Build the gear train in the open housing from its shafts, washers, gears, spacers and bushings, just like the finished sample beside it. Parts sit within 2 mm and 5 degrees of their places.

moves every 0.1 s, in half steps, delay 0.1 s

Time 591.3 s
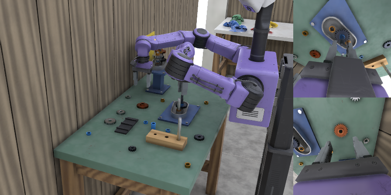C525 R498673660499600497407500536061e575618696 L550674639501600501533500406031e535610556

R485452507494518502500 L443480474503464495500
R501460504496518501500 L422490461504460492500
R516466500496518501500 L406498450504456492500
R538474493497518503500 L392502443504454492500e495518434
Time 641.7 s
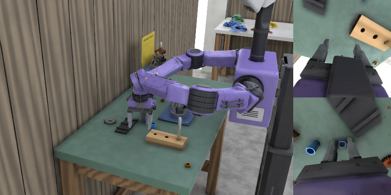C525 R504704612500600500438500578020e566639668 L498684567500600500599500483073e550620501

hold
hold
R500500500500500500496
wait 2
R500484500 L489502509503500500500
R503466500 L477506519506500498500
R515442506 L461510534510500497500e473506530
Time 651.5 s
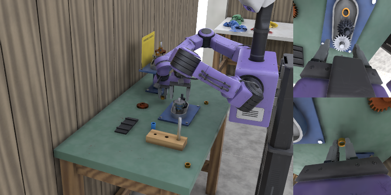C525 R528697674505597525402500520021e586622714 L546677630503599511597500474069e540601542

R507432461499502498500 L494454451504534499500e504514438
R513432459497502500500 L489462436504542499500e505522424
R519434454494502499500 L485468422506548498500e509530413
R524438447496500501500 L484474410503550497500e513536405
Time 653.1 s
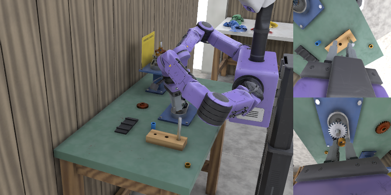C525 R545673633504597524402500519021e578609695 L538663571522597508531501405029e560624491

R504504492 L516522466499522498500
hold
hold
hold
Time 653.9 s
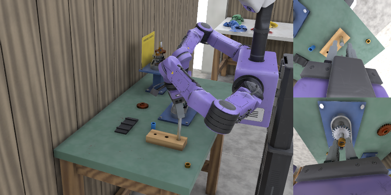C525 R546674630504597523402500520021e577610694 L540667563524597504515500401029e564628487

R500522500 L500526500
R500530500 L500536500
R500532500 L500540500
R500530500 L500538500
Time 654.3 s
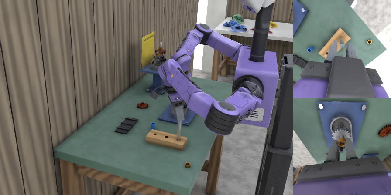C525 R546677630505597524402500519021e576611693 L540671563524597504515500401029e564629487

R500522500 L500530500
R500512500
hold
hold
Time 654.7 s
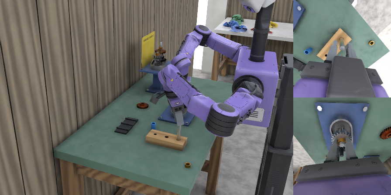C525 R546681630505597524402500520021e575614693 L540676563524597504515500401029e565630487

hold
R501500502500500500511 L500500500500500500482
hold
hold
R500500500
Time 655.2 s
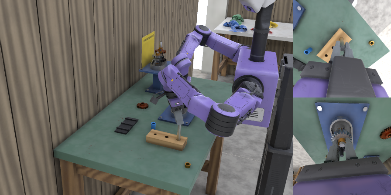C525 R546681630505597524402500519021e575614694 L540676563524597504515500401015e565630487

hold
L500500500498500501495
hold
hold
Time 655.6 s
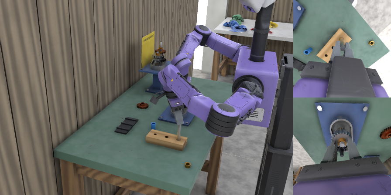C525 R546681630505597524402500520032e575614694 L540676563524597504515500401015e565630487

hold
R500486500 L500484500500500500500
R500468500 L500466500
R496450508497500500500 L500438500
R490438519496500501510 L501422502
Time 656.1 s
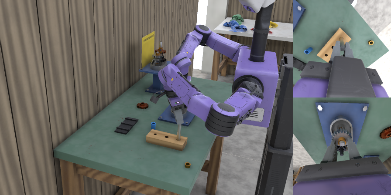C525 R546679630505597524402500520032e576613693 L540674563524597503515500401015e565630487

R475434539491500502500 L501416502
R456432557490500503500 L499422506
R438432576488500502500 L500432523
R427432588488500502500 L501442548
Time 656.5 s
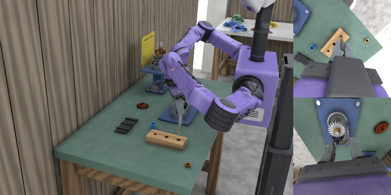C525 R542669635504598520402500519042e580608698 L540662563524597504515500401015e564626488

R420434596488500502500 L502452578e448450553
R416438599488500504500 L502460601
R413440599488500504500 L501468618501500502500
R413442599487500503500 L502474630
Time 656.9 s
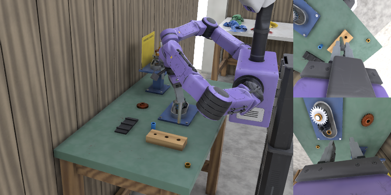C525 R530658650503599513402500519042e585605704 L540653573524597503515499401015e557618495

R412442598487500503500 L503478637501498504500
R413442596490500503500 L502480642e441450620
R417446591490500503500 L502482645501498504500e447458628
R424452585493500503500 L502486648501498504500
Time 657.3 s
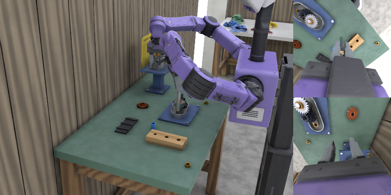C525 R515648666502600506402501519042e587603704 L540649595522597503516499401015e547608512

R434460571493500503500 L502488648
R449466557494500502500 L503492647501496504500
R468478536 L506498647e485484636
R484488518498500501500 L512508645503496503500e490494637
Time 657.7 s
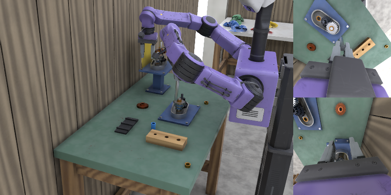C525 R504641678501600501402500519042e583603699 L541647619521598502516499401015e540602535

L518524640e495508633
L528542629503498500500e500518621
L535558606502500499500e500528598
L537570578502500496500
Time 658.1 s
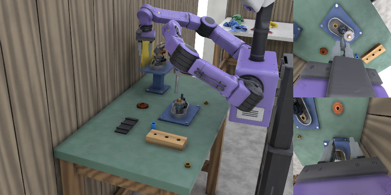C525 R502639681500600500402500519042e582603697 L543650642520598503518499402015e539601557

R500500497 L533568540503502495500
L526562510502504493500
L518546493
L510530490500504497500
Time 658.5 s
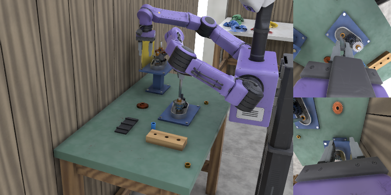C525 R502639681500600500402500519042e582603697 L549660652522597504517500401015e538607565

L505514493
hold
hold
L500500500
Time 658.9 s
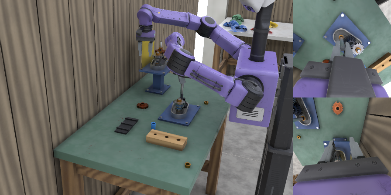C525 R502640681500600500402500519042e582603697 L550664650524597503515500401015e537608565

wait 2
L500506500502500499500
L500514500
L500522500
L500526500
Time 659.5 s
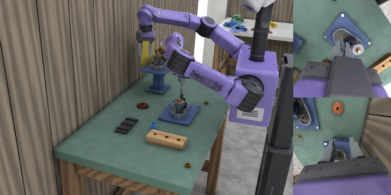C525 R502639681500600500402500519042e582603697 L550665650524597504515500401015e537609564

L500532500
L502534499e490526500
L500534500e492524499
L500526500
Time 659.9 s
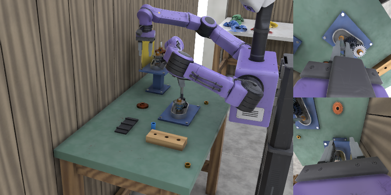C525 R502639681500600500402500519042e582603697 L550670650524597504515500401015e536611565

L500516500
hold
hold
hold
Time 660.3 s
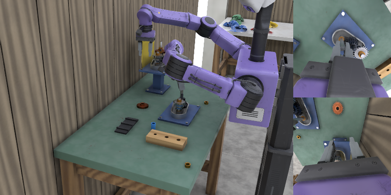C525 R502639681500600500402500519042e582603697 L550674650524597504515500401015e535614565

hold
L500500500499500498510
hold
hold
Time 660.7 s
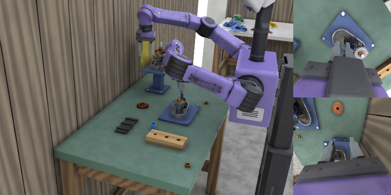C525 R502639681500600500402500519042e582603697 L550674650524597504515500401025e535614565

hold
hold
hold
R503496500500508500500 L500484500
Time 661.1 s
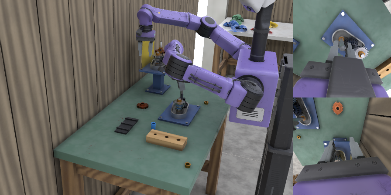C525 R502639681500600500402500519042e582603697 L550674651524597503515500401025e535614565

R506492498500518500500 L500468500
R510486497500530500500 L500450500
R515482496500536500500 L502442499
R516476495500542500500 L495444497500492503500
